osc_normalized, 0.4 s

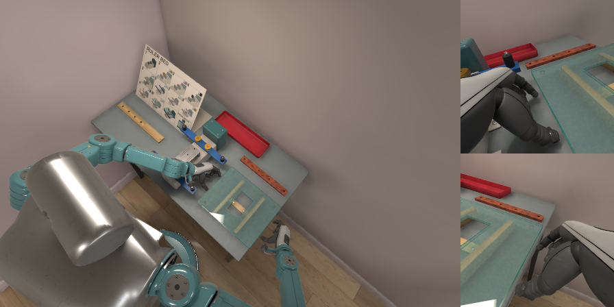R 385 -419 35, 10 50 -86, 98 -21 0, 47, tips 15 4 125, 15 89 125, 6 43 75. L 452 -104 30, -10 -50 -86, -98 21 0, 47, tips 15 -4 125, 15 -89 126, 6 -43 74. Base. Camera 109 -297 1120, 42 16 -90, 48 -87 7

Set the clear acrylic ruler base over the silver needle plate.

[0.004, 0.028, 0.000, 0.000, 0.000, 0.000, 0.02, 0.000, 0.000, 0.000, 0.000, 0.000, 0.000, 0.000, 0.000, 0.000, -0.004, -0.025, -0.001, 0.000, 0.000, 0.000, 0.03, 0.000, 0.000, 0.000, 0.000, 0.000, 0.000, 0.000, 0.000, 0.000, 0.000, 0.000, 0.000]
